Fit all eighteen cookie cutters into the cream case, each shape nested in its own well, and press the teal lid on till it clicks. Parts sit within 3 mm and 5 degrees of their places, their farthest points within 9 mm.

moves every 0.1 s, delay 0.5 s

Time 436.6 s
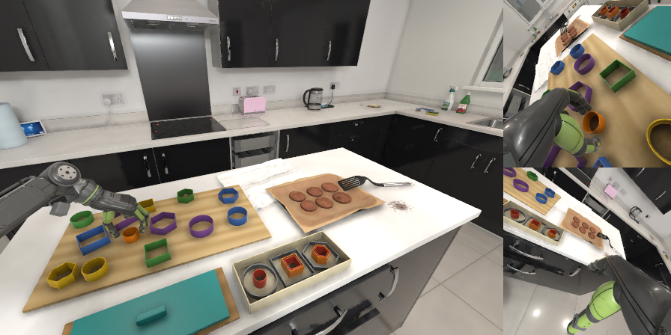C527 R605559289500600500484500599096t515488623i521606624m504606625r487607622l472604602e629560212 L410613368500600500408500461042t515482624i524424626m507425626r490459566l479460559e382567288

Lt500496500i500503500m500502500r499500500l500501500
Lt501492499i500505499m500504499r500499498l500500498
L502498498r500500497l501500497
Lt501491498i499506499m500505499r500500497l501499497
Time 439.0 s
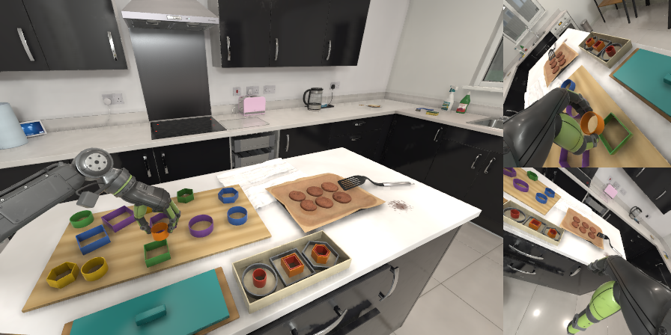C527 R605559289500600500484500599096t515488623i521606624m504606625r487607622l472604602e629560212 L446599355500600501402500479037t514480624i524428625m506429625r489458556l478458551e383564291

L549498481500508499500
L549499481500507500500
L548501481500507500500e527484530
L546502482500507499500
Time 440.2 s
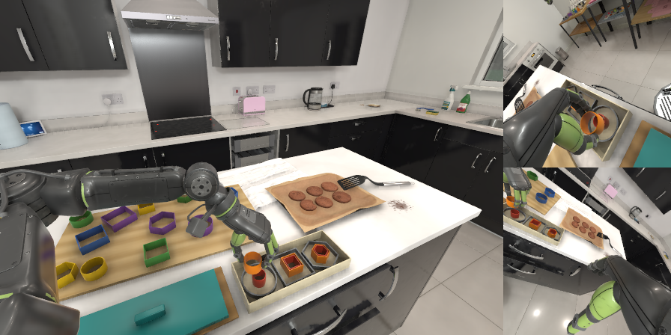C527 R604559289500600500484500599096t515488623i521606624m504606625r487607622l472604602e628560212 L504603333500600500401500511037t514480624i524428625m506429625r489458556l478458551e407550322

hold
L499500500
hold
L499499500t502491498
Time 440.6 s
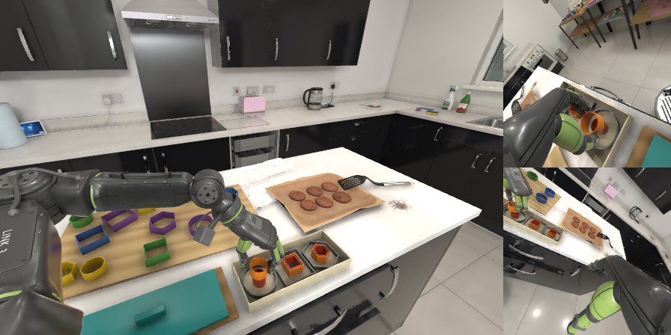C527 R604559289500600500484500599096t515488623i521606624m504606625r487607622l472604602e629560212 L505605333500600500401500511037t514480624i524428625m506429625r489458556l478458551e407550322

L499499500
hold
hold
L501501499499500500500
L502503500
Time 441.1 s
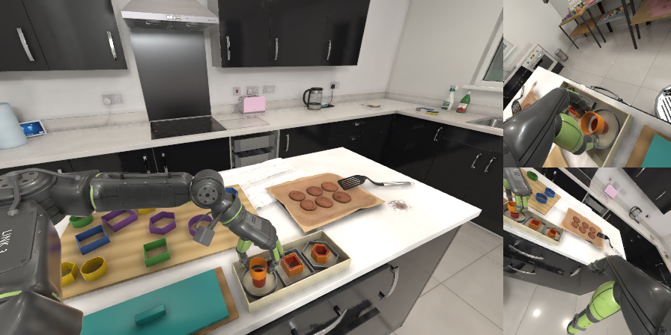C527 R604559289500600500484500599096t515488623i521606624m504606625r487607622l472604602e628560212 L504605333500600500401500511037t514480624i524428625m506429625r489458556l478458551e407551322

L502507500
L501511499
L500513499
L499514499
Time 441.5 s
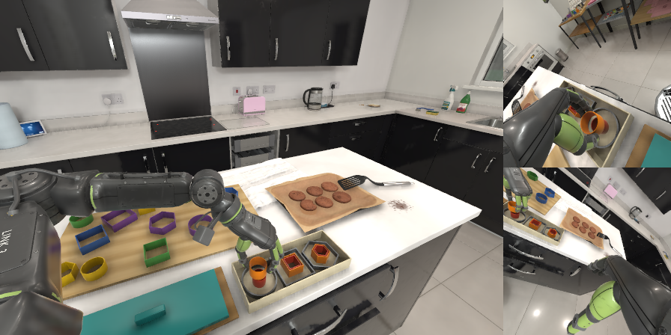C527 R604559289500600500484500599096t515488623i521606624m504606625r487607622l472604602e628560212 L505605333500600500401500510037t515480624i524428625m506429625r489458556l478458551e407551322

L499512499
L500509499
L500505499
hold
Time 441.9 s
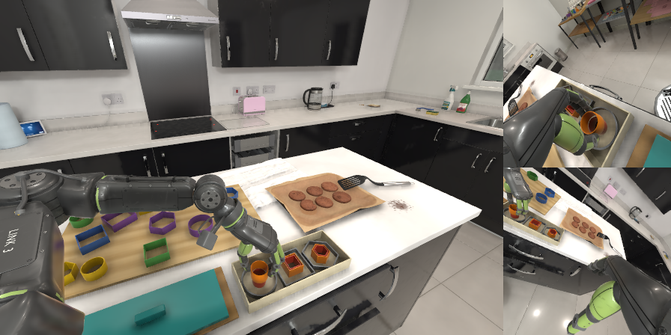C527 R604559289500600500484500599096t515488623i521606624m504606625r487607622l472604602e628560212 L505610334500600499401500511037t515480624i524428625m506429625r489458556l478458551e408552323

Lt500491499
hold
Lt500493499i500504499m500503499
Lt500498500i500501500m500501500
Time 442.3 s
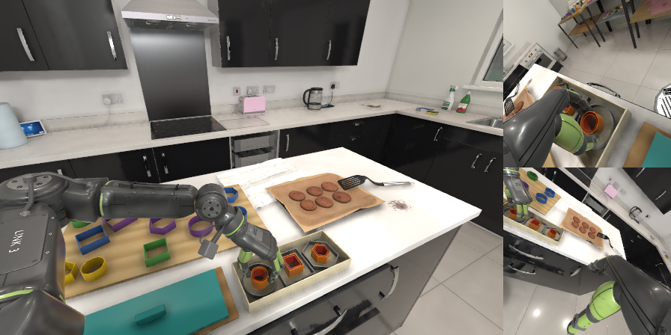C527 R604559289500600500484500599096t515488623i521606624m504606625r487607622l472604602e628560212 L505614334500600499401500511037t515480624i524428625m506429625r489458556l478458551e409553324

Lt500501500i500499500m500499500
Lt500503500i500497500m500497500
Lt501504500i500496500m500496500
hold
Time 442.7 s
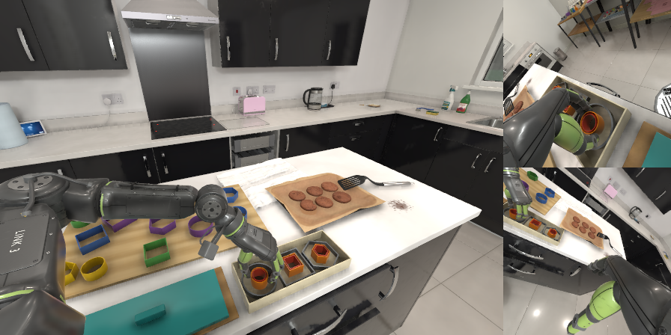C527 R604559289500600500484500599096t515488623i521606624m504606625r487607622l472604602e628560212 L505614334500600499401500511037t515480624i524428625m506429625r489458556l478458551e409553324

Lt500501500i500498500m500496500r500502502l500501501
Lr500501504l501502505
L499498499t500503500i500496500m500495500l500501503
L499492499t500503500r500501506l501502504
L499485500l501502503
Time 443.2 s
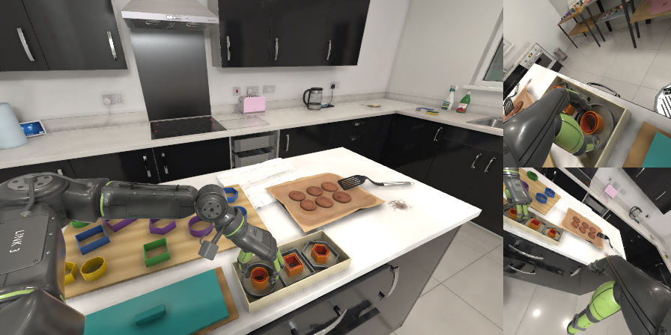C527 R604559289500600500484500599096t515488623i521606624m504606625r487607622l472604602e628560212 L505614334500600499401500511045t515484624i524424625m506425625r489458556l478458551e409553324

L494475503500497500500r500501505e495492495
L488468507500492500500t500504500i500496500m500496500r500500502l500500502
L479475512500487500500r500500502
L472486517500483500500
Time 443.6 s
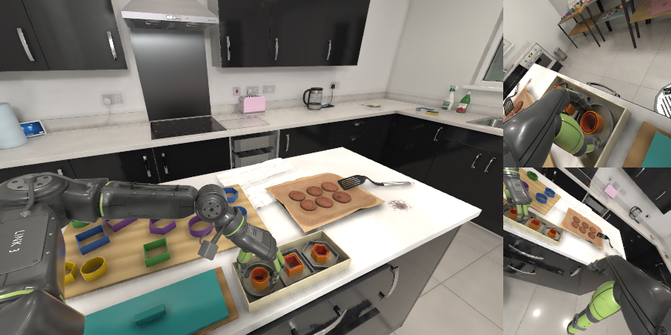C527 R604559289500600500484500599096t515488623i521606624m504606625r487607622l472604602e628560212 L505613334500600499401500511051t515486624i524421625m506420625r490459561l478460555e408553323

L469493519499481500500l501500501
L470496520500481501500
L470498520500481501500
L470499519500481500500
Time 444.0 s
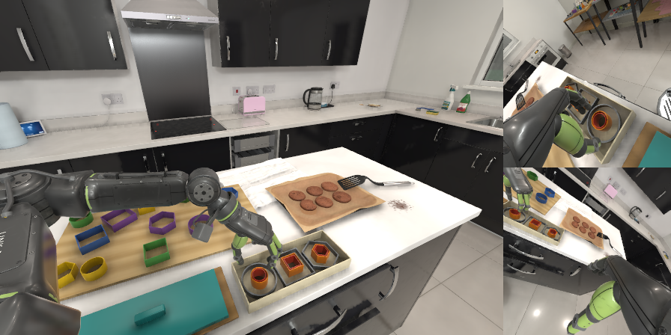C527 R604559289500600500484500599096t515488623i521606624m504606625r487607622l472604602e628560212 L500602337501600500400501499057t515489624i524417625m507417625r490460565l478461558e403551319

L470499519501481500500
L471499519501482501500
L470499519500481501500
L470499519500481500500
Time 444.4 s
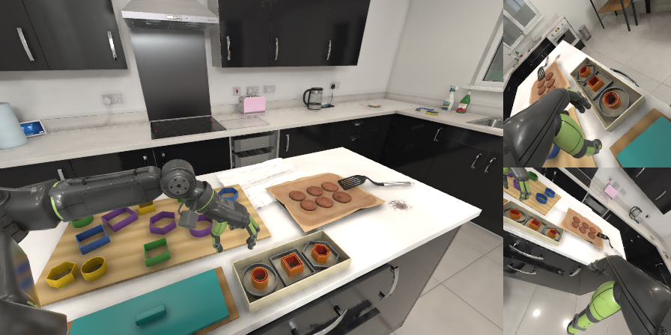C527 R605559289500600500484500599096t515488623i521606624m504606625r487607622l472604602e629560212 L487601346500600499404500471060t515490624i524416625m507416625r490460566l479461559e395555310

L471499519500481500500
L471499519500481500500
L471499519501481500500
L471499519501482501500
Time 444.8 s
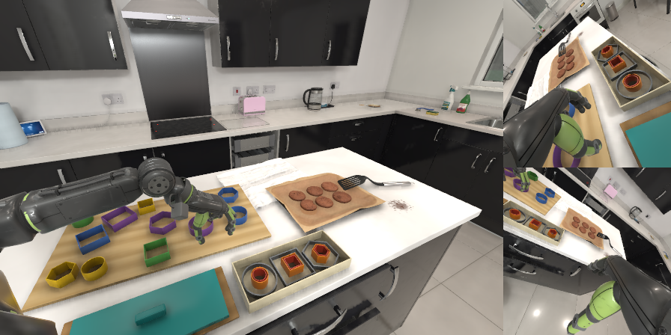C527 R605559289500600500484500599096t515488623i521606624m504606625r487607622l472604602e629560212 L474601355500600499417500445060t515490624i524416625m507416625r490460566l479461559e389559303

L470499518500482501500
L471498519500481500500e499505496
L471498519500481500500
L471498518500481500500
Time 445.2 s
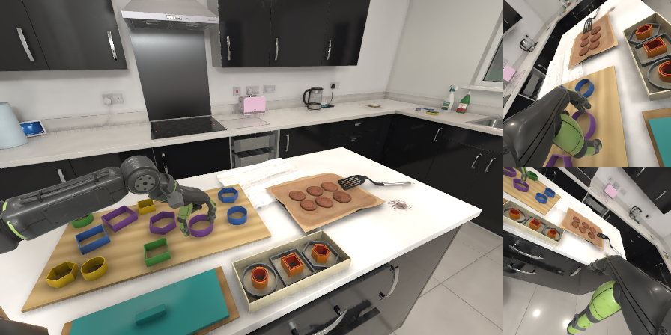C527 R605559289500600500484500599096t515488623i521606624m504606625r487607622l472604602e629560212 L461601364501600500436501423060t515490624i524416625m507416625r490460566l479461559e386560298

L471499518500481501500
L471499519501481501500
L472499519501481500500
L472499518500482500500
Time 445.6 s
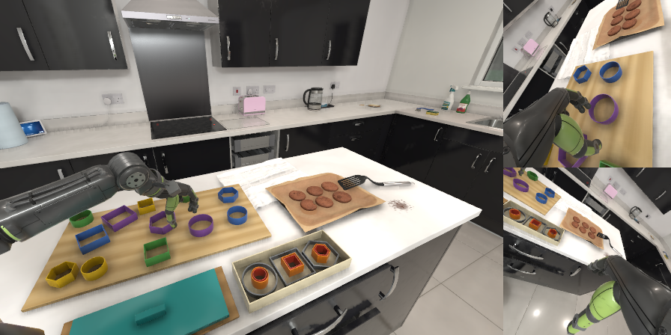C527 R605558289500600500484500599096t515488623i521606624m504606625r487607622l472604602e629560212 L448600374501600500461500408060t515490624i524416625m507416625r490460566l479461559e386562297

L471498518500482501500
L471498518500481501500
L472498519501481500500
L472499519501481500500
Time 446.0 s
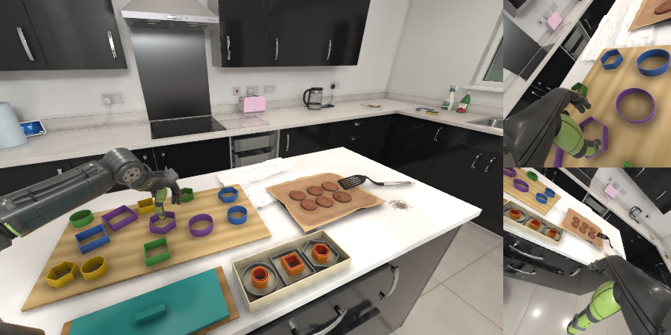C527 R605558289500600500484500599096t515488623i521606624m504606625r487607622l472604602e629560212 L436600382501600500489500401060t515490624i524416625m507416625r490460566l479461559e386561297

L471501518500481501500
L472502518500482501500
L476505515500485500500
L481507512501487500500
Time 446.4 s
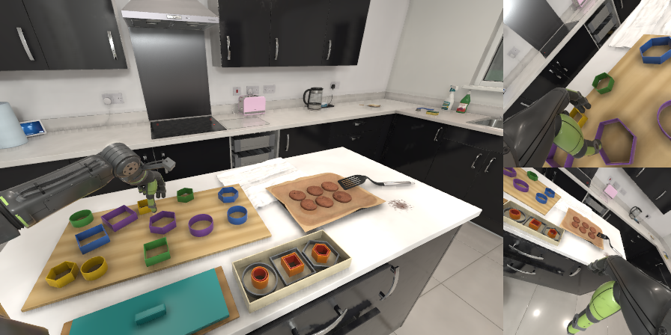C527 R605558289500600500484500599096t515488623i521606624m504606625r487607622l472604602e629560212 L423600391501600500517500402060t515490624i524416625m507416625r490460566l479461559e388559301

L488508507501492501500
L494508502500496501500
L499504500
hold
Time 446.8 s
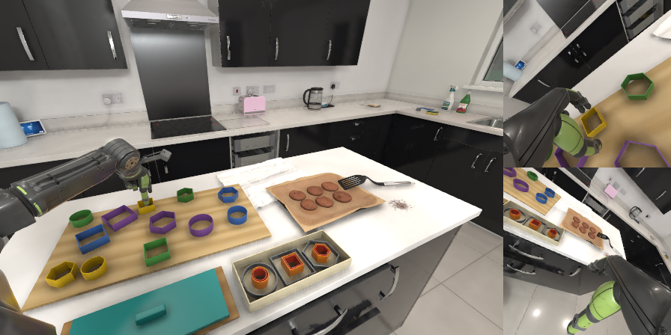C527 R605558289500600500484500599096t515488623i521606624m504606625r487607622l472604602e629560212 L411602400501600499543499410060t515490624i524416625m507416625r490460566l479461559e391557306

hold
hold
hold
hold
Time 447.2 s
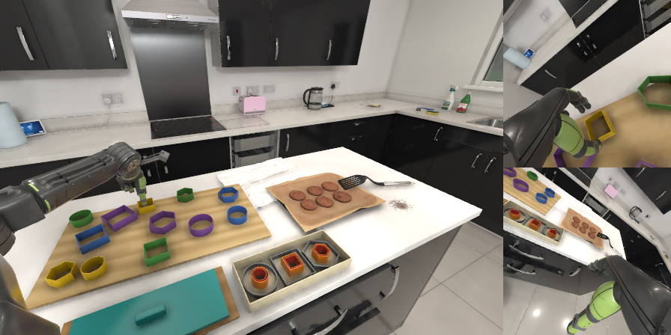C527 R605558289500600500484500599096t515488623i521606624m504606625r487607622l472604602e629560212 L407606402500600500550500414060t515490624i524416625m507416625r490460566l479461559e393557308

hold
L501498498
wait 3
L501503497
L502507496500501500500
L501510497
L501511498t500494500i500506500m500506500
L501509499i500510500m500510500
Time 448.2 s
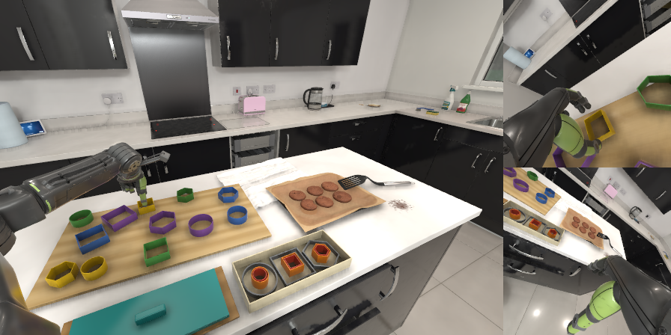C527 R605558289500600500484500599096t515488623i521606624m504606625r487607622l472604602e629560212 L407606402500600500550500413060t515490624i524416625m507416625r490460566l479461559e393557308

L501504499i500505500m500505500
Lt500496500i500505500m500505500
Li499501500m500501500
Lt500492499i499503499m500503499r500499498l500499498
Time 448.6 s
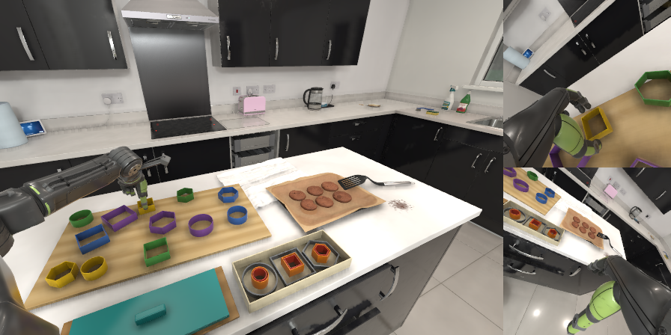C527 R605558289500600500484500599096t515488623i521606624m504606625r487607622l472604602e629560212 L408610401500600500549500413059t515490624i524416625m507416625r490460566l479461559e392558307

Lt501491499i499503499r500500497l501500497
L500498499t501490499i500505499m500504499l501500497
L500493499m500505499r500500497l501500497
L501485498t500492499r500500497
L505473496500502500500l500500498
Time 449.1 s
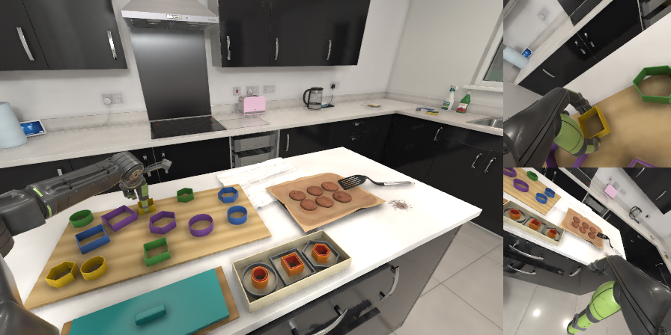C527 R605558289500600500484500599096t515488623i521606624m504606625r487607622l472604602e629560212 L408612401500600500549500413048t515485624i524423625m507423625r490460565l479461558e393558307

L511466493500504500500r500500497l500500498
L525472486500510500500
L539483480500516500500
L544492477500518500500t501491499r500499498l500499498
L546497476500518500500
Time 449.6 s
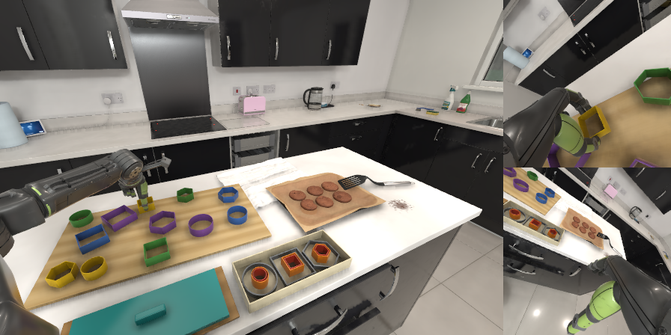C527 R605558289500600500484500599096t515488623i521606624m504606625r487607622l472604602e629560212 L408608401500600499549500413047t515485624i524423625m507423625r490460561l479461555e392557307

L545499477500518500500
L545499477500519500500r500499498l500499499
L546498477500519499500
L546498477500518499500
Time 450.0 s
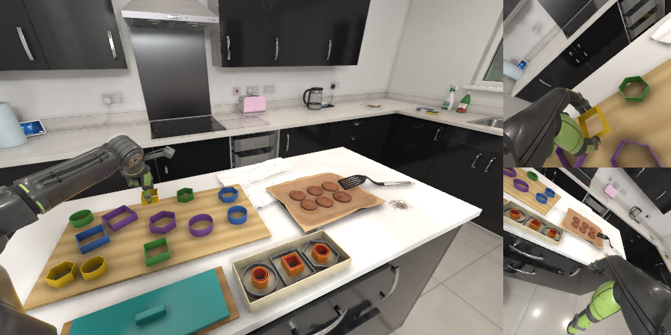C527 R605558289500600500484500599096t515488623i521606624m504606625r487607622l472604602e629560212 L421598395500600500533500406047t515485624i524423625m507423625r490460559l479461553e390558304

L545499476500518500500t500491499r500498499l500499500
L545499476500519500500
L545499477500519500500
L545499477499518500500
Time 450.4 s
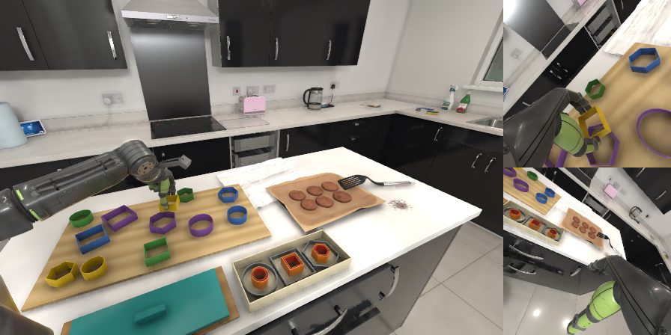C527 R605558289500600500484500599096t515488623i521606624m504606625r487607622l472604602e629560212 L440598385499600500505500400047t515485624i524423625m507423625r490459557l478459551e390558304

L545499477499518499500
L545498477500518499500
Re501500500 L545498477500518500500e516490517
L546499477500519500500e519488519
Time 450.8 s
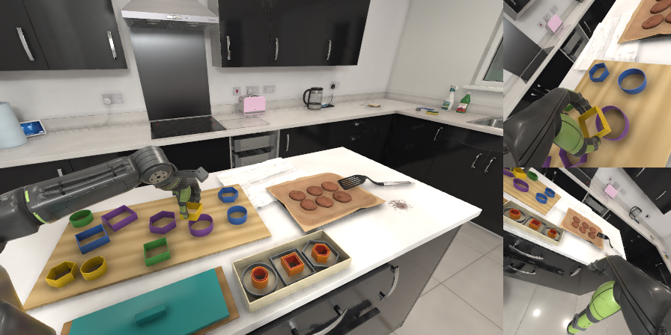C527 R605558289500600500484500599096t515488623i521606624m504606625r487607622l472604602e629560212 L460598375499600500477500403047t515485624i524423625m507423625r490457556l478458551e392557307

L545498477500519499500
L545500476500518499500
L545499477500518500500
L545499476500518500500
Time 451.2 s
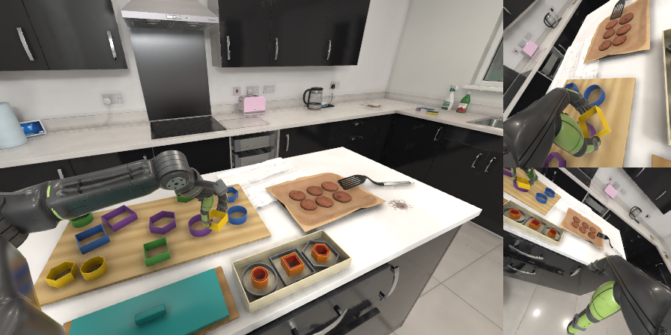C527 R605558289500600500484500599096t515488623i521606624m504606625r487607622l472604602e629560212 L480598365500600500451500413047t515485624i524423625m507423625r490457556l478458551e398555315

L544500477500518499500e531492519
L543502478500518499500
L536506481500515499500
L528510484500511500500
